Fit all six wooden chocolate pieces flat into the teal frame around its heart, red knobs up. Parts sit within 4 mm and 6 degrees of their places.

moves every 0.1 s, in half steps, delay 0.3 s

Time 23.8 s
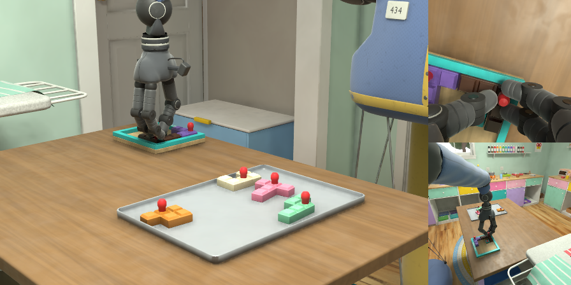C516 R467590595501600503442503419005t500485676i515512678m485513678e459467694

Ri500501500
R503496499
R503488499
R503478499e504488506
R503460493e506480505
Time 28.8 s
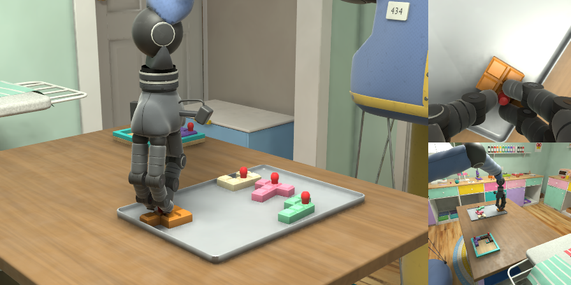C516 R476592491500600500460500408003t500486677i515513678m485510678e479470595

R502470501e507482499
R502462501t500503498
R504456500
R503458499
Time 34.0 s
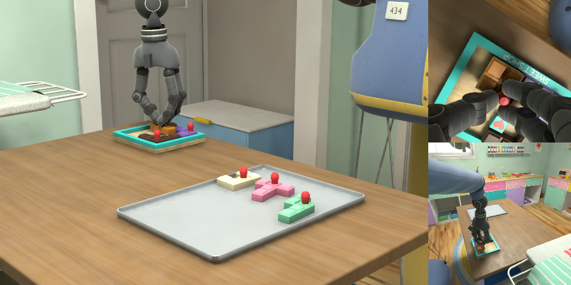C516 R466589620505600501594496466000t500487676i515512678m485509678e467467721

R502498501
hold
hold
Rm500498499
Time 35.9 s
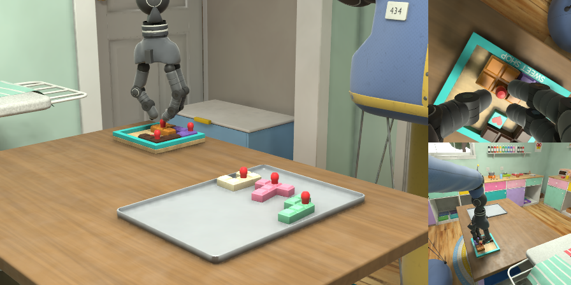C516 R467584619504600501594496466017t500479677i515519678m485519678e467466721

R558482406500512500500e485468403
R562492396500514500500e484474390
R565496395499514502500e487478387
R565498395497514501500e492484387
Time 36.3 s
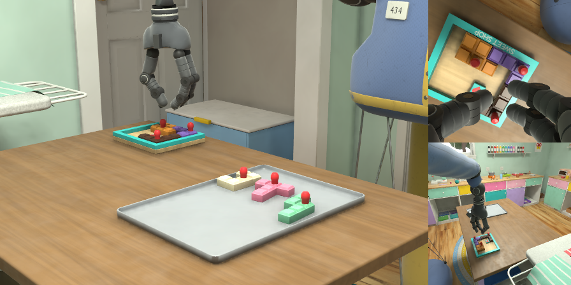C516 R474576606504600501591497460016t500480677i515519678m485519678e467457711

R565496395497514501500e495488388
R565496395498514499500e501492386
R565498395498514499500e505494386
R563500395497514501500e508498385
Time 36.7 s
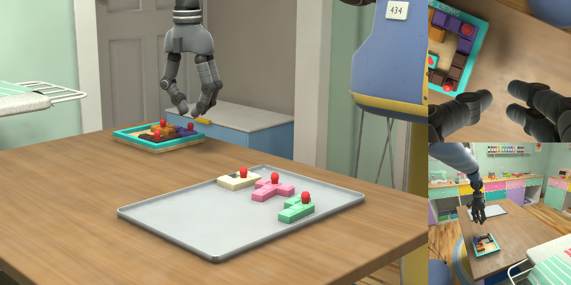C516 R487576583503600501587498450016t500480677i515519678m485519678e464451685

R563500395497514501500e512502385
R565504395497514501500e518506387
R563506395497514501500e522510387
R565508395499514502500e525514386
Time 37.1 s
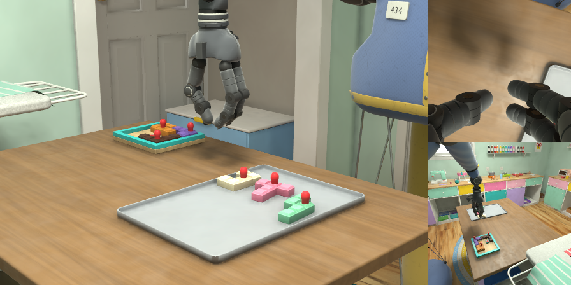C516 R500576560502600501581499441016t500480677i515519678m485519678e465448658

R564510397499514502500e530516389
R564516397497514501500e534522390
R562516396497514501500e537524394
R563516395497514501500e543526394
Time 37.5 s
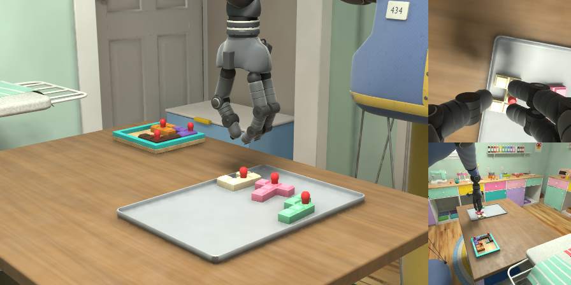C516 R513578537501600501574500433016t500480677i515519678m485519678e471448632

R564514397497514501500e548526399
R557512407499512502500e547524409
R549508421499510502500e543520425
R534504443497508501500e529518450
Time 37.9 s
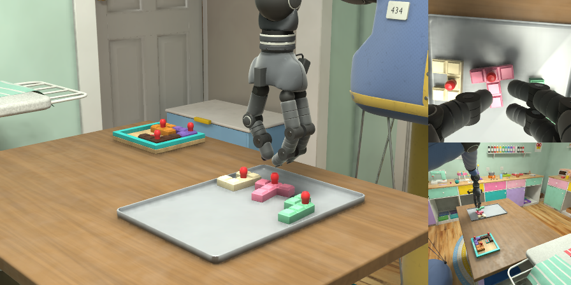C516 R526582515501600500567500426016t500480677i515519678m485519678e479452607

R522500466497506501500e518512471
R511500485
R504498495
hold
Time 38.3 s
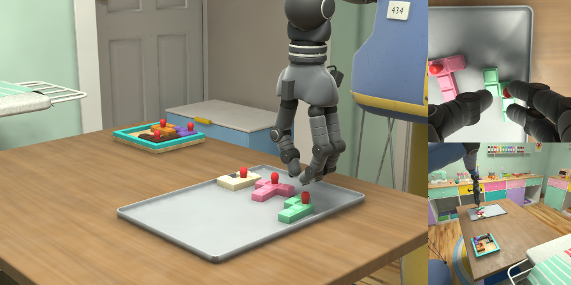C516 R535584500500600501561501421016t500480677i515519678m485519678e489456591

hold
R499506497
R498514495
R497524497
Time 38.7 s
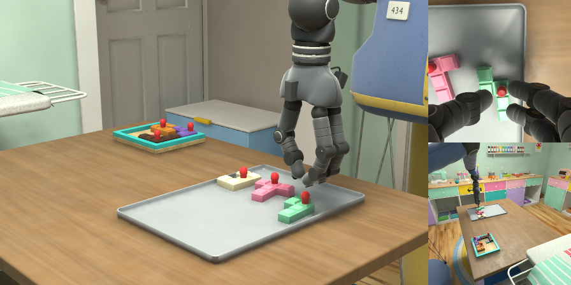C516 R535584498500600500561500420016t500480677i515519678m485519678e490456589

R501528498
R503528499
R504522502
R502512501
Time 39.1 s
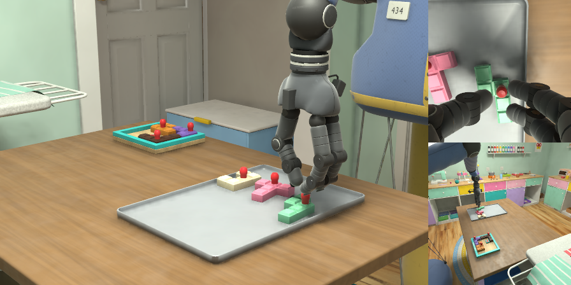C516 R534588498500600500561500420016t500480677i515519678m485519678e490459588

hold
hold
hold
Rt500505500i500495500m500496500
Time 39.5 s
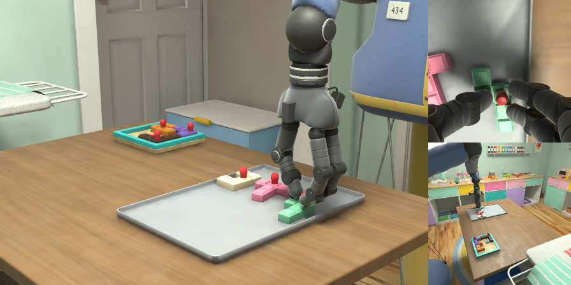C516 R535592498500600500561500420016t500480677i515519678m485519678e489462587

hold
Rt500505500m500496500
Rt500505500i500495500m500495500
Rt500505500i500495500
Rt500505500i500495500m500496500
Rt500499500i500500499m500495500
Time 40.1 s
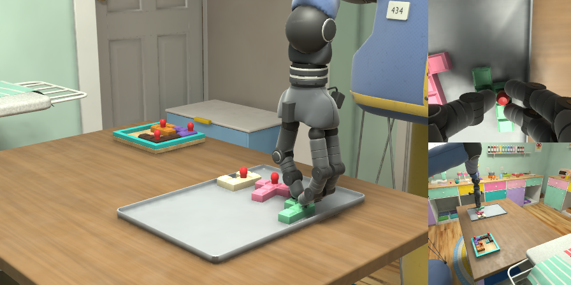C516 R535592498500600500561500420008t500485677i515514678m485516678e489462587

Ri500501500m500495500
Rm500494499
Rt500505498i500497499m500498498
Rt500507498i500495499m500500499
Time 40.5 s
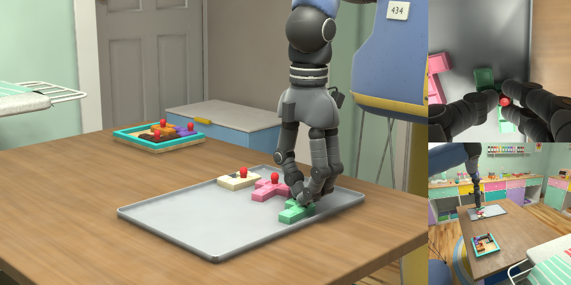C516 R535592498500600500561500420002t500488677i515512679m485512678e489462587

Ri500496499m500500499
R504494500t500504499m500499499
R503488499m500498499
R502478501e503486503
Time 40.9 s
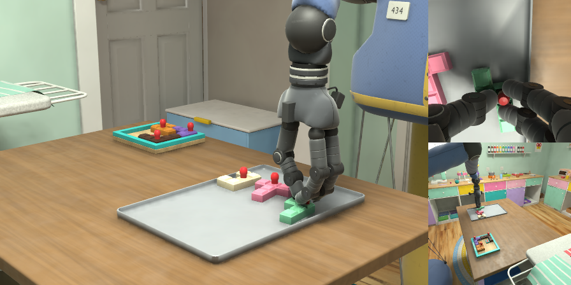C516 R535592498500600500561500420001t500487677i515512678m485510678e489462587

R502466501e506476507
R503458499
R504456500
R503464499
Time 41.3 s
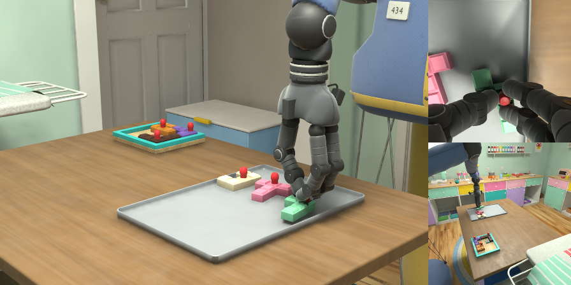C516 R535590498500600500561500420001t500488677i515512679m485510678e489460587

hold
hold
hold
hold
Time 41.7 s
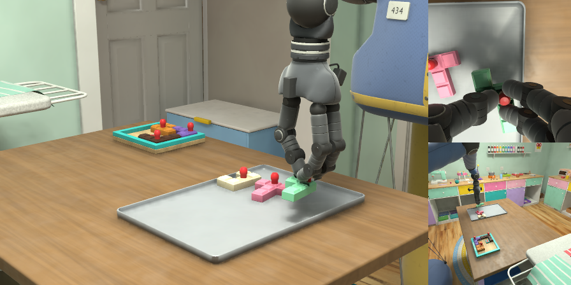C516 R535582498500600500561500421001t500488677i515512679m485510678e490455589

R497496512500492500500
R487494525500482500500
R470494548500468500500
R458492569500454500500e468476562
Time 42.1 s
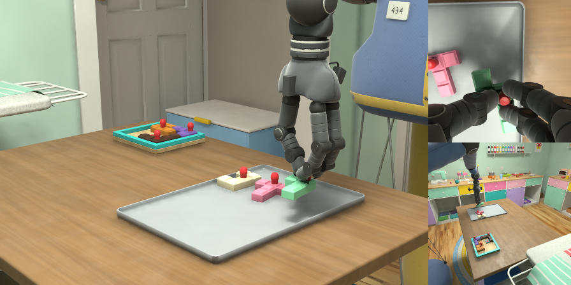C516 R535581498500600500561500420001t500488677i515512679m485510678e490455589

R446488585500442500500e462468579
R441486596502434501500i500495498m500499500e459468591
R437486601502432501500t500504499e460468598
R437486601503430499500m500498500e466468601
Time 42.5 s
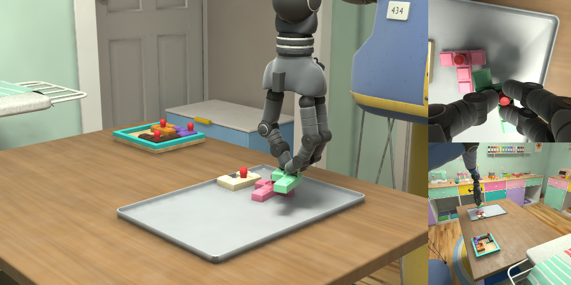C516 R529581507500600500577500436001t500488677i515512679m485510678e485451599

R437484601503430499500t500505498m500498499e471470603
R439486602502430501500i500496499e473476604
R437488601502430501500e476478607
R437488601502430501500e480482607
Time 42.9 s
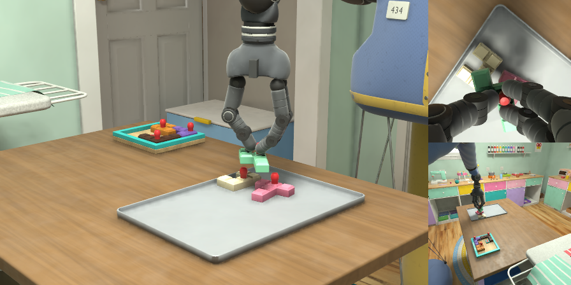C516 R515578529500600499598500482001t500488677i515512678m485511678e477443620

R437490601502430501500e482486608
R437492601502430501500e485490607
R437496601502432501500e489494607
R437496601502432501500e494498607
